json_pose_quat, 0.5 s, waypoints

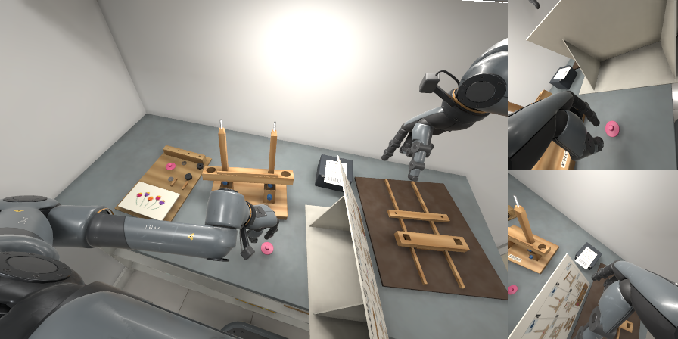R 523 -191 336, -46 8 -88, 89 6 -46, 70, tips 17 -13 122, 29 103 124, 6 44 75, -13 40 67. L 378 81 97, -8 9 -99, -75 65 12, 9, tips 16 -29 123, 25 -64 125, 6 -44 75, -13 -40 66. Base. Head 17 49. Camera 125 23 684, 63 19 -75, 29 -96 0
{"right": {"position": [0.523, -0.191, 0.336], "rotation": [0.200, -0.670, -0.702, 0.135], "gripper": 0.070, "thumb": [0.017, -0.013, 0.122], "index": [0.029, 0.103, 0.124], "middle": [0.006, 0.044, 0.075], "ring": [-0.013, 0.040, 0.067]}, "left": {"position": [0.378, 0.081, 0.097], "rotation": [0.017, 0.415, -0.908, -0.056], "gripper": 0.009, "thumb": [0.016, -0.029, 0.123], "index": [0.025, -0.064, 0.125], "middle": [0.006, -0.044, 0.075], "ring": [-0.013, -0.040, 0.066]}, "base": [0.000, 0.000, 0.000], "head": [0.296, 0.855]}

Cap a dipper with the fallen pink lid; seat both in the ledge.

{"right": {"index": [0.029, 0.106, 0.123], "ring": [-0.013, 0.040, 0.066]}, "left": {"position": [0.385, 0.069, 0.092], "rotation": [-0.131, 0.450, -0.882, -0.055], "middle": [0.006, -0.044, 0.074], "ring": [-0.013, -0.040, 0.067]}}
